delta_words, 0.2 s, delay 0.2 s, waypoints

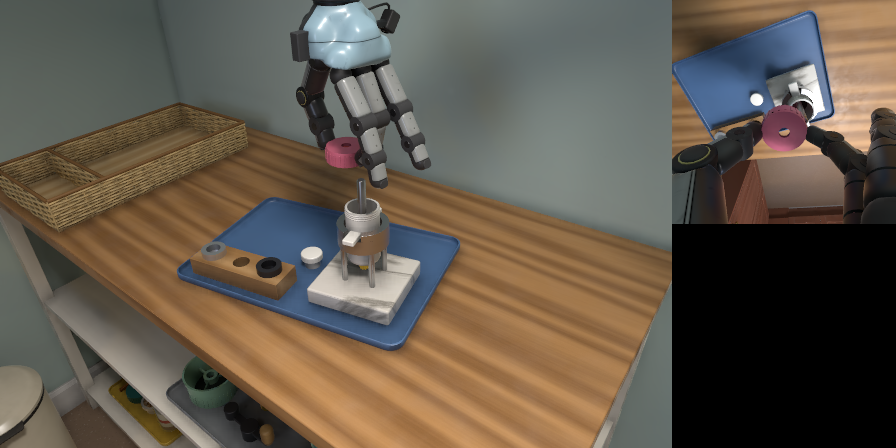R -6 266 633, -1 100 2, 65 2 -76, 49, tips 0 -37 175, 30 108 170, 0 35 177, -30 95 176. Base. Camera 504, -3 53 85, 100 6 0

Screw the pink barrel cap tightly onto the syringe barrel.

R right 17 down 14 near 20 ccw 8 close 14t500514496i500500500m500478494r500500500 B501500500
